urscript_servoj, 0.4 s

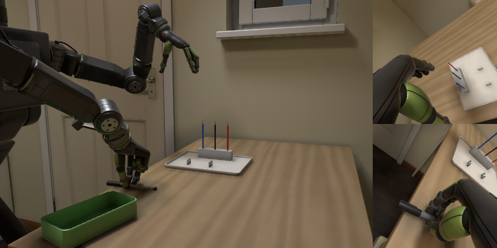R joints 91 31 -122 91 -59 28 135, 466 -58 16, -1 0 -100, 15 99 0, 7, tips 16 34 124, 24 56 126, 7 57 125, -10 43 56, -22 42 51. L joints 65 37 -22 107 48 -115 31, 511 263 312, 0 0 -100, -100 0 0, 96, tips 15 12 123, 21 -106 124, 4 -106 125, -13 -107 122, -28 -104 102. Torso joints 369. Base. Camera 846 -826 317, -27 95 -17, 96 27 -2
servoj([1.5958, 0.5455, -2.1273, 1.5877, -1.0215, 0.4823, 2.3480]) # right
rq_move(235) # right
set_thumb([0.016, 0.034, 0.124]) # right
set_index([0.024, 0.056, 0.126]) # right
set_middle([0.007, 0.057, 0.125]) # right
set_ring([-0.010, 0.043, 0.056]) # right
set_little([-0.022, 0.042, 0.051]) # right
servoj([1.1327, 0.6448, -0.3881, 1.8685, 0.8339, -2.0153, 0.5422]) # left
rq_move(0) # left
set_thumb([0.015, 0.012, 0.123]) # left
set_index([0.021, -0.106, 0.124]) # left
set_middle([0.004, -0.106, 0.125]) # left
set_ring([-0.013, -0.107, 0.122]) # left
set_little([-0.028, -0.104, 0.102]) # left
set_torso([0.369])
set_base([0.000, 0.000, 0.0000])

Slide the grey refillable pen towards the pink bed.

servoj([1.5753, 0.4548, -2.1034, 1.4982, -1.0022, 0.4935, 2.3605]) # right
rq_move(255) # right
set_thumb([0.017, 0.044, 0.121]) # right
set_index([0.023, 0.050, 0.124]) # right
set_middle([0.006, 0.054, 0.124]) # right
set_little([-0.021, 0.041, 0.051]) # right
set_base([-0.014, -0.027, 0.0015])
